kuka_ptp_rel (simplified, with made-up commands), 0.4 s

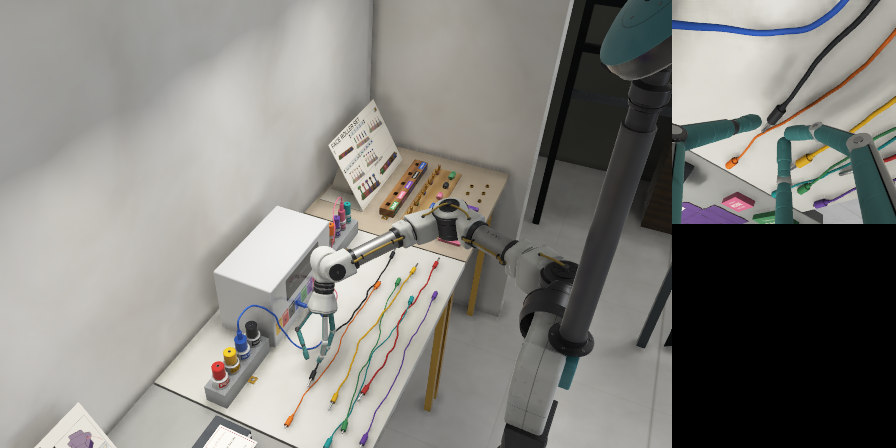R joints 84 33 -98 86 109 -64 -147, 602 -49 911, -13 42 -90, -97 -24 3, 18, tips 0 -33 200, 6 3 200, -5 3 200. Torso joints 430. Base. Camera -9 978 2341, 37 -69 -62, -88 -47 0

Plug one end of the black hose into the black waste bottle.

PTP_REL {A1 -1.35, A2 -0.41, A3 0.83, A4 -2.19, A5 1.70, A6 -0.47, A7 -0.85}
GRIP(17.8)
